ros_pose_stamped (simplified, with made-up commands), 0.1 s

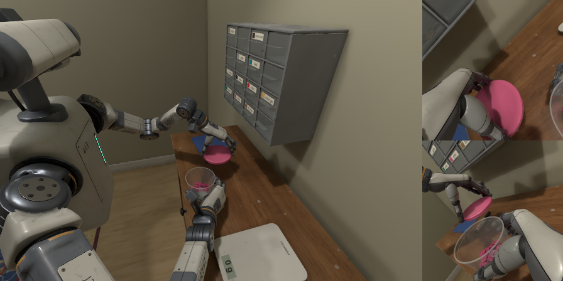R 377 19 90, -22 91 -35, 96 26 7, 87, tips 16 -7 125, 21 97 125, 4 94 125, -13 90 121, -27 91 109. L 469 136 127, 3 0 -100, -98 20 -3, 96, tips 14 16 122, 21 -107 124, 4 -108 125, -12 -104 121, -28 -100 105. Camera 272 -451 592, 23 80 -55, 96 -28 0
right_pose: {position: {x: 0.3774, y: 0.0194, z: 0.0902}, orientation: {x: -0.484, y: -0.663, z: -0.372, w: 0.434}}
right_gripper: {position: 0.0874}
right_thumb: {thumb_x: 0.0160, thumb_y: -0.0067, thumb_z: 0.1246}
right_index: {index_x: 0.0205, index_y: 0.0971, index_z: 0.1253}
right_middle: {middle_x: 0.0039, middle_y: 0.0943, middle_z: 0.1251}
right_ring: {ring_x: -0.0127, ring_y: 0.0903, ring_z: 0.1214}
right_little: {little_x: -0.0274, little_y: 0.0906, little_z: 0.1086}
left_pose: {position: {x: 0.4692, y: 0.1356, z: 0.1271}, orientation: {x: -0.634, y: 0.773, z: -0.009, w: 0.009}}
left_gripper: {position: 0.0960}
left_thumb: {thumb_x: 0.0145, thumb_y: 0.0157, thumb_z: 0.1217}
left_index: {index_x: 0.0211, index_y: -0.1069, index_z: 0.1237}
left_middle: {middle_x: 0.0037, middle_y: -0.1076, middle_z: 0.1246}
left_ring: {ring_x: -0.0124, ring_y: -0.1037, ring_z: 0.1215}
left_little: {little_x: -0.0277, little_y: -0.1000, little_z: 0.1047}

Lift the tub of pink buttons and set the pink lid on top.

right_pose: {position: {x: 0.3817, y: 0.0432, z: 0.0962}, orientation: {x: -0.498, y: -0.651, z: -0.387, w: 0.422}}
right_gripper: {position: 0.0724}
right_thumb: {thumb_x: 0.0160, thumb_y: 0.0294, thumb_z: 0.1268}
right_index: {index_x: 0.0205, index_y: 0.0758, index_z: 0.1265}
right_middle: {middle_x: 0.0040, middle_y: 0.0825, middle_z: 0.1251}
right_ring: {ring_x: -0.0125, ring_y: 0.0864, ring_z: 0.1214}
right_little: {little_x: -0.0273, little_y: 0.0913, little_z: 0.1087}
left_pose: {position: {x: 0.4614, y: 0.1354, z: 0.1571}, orientation: {x: -0.644, y: 0.765, z: -0.008, w: 0.005}}
left_gripper: {position: 0.0933}
left_thumb: {thumb_x: 0.0141, thumb_y: 0.0026, thumb_z: 0.1258}
left_index: {index_x: 0.0211, index_y: -0.0989, index_z: 0.1260}
left_middle: {middle_x: 0.0038, middle_y: -0.1050, middle_z: 0.1244}
left_ring: {ring_x: -0.0119, ring_y: -0.1022, ring_z: 0.1218}
left_little: {little_x: -0.0277, little_y: -0.1020, little_z: 0.1033}
